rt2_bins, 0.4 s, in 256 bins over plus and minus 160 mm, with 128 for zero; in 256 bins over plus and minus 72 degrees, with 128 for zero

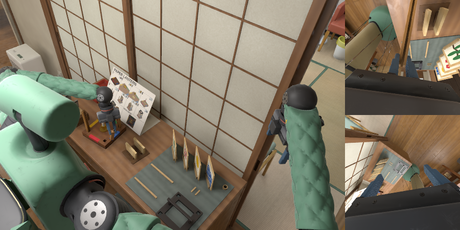R 618 -480 680, 0 0 -100, -67 -75 0, 110. L 453 261 282, -16 -37 -92, 92 -40 0, 17. Camera -52 -600 1392, 53 46 -71, 69 -73 4

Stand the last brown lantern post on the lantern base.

0 128 129 128 128 128 128 0 138 186 140 110 136 149 254
